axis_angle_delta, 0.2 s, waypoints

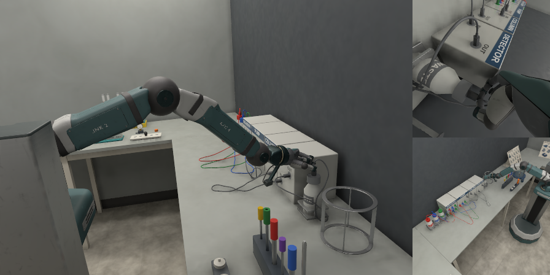R 240 -803 177, -38 -86 -34, 91 -41 0, 0, tips 18 38 105, 21 52 108, 6 46 62. Base. Camera -585 -328 588, 95 -12 -30, -15 -99 -8

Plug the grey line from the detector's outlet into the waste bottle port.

position: 0.0 0.0 0.0; rotation: 0.27 0.89 -0.36 0.1; gripper: 0.0; thumb: 0.1 0.7 -0.3; index: 0.0 -0.7 -0.5; middle: 0.0 0.0 0.0
base: 0.0 0.0 0.0
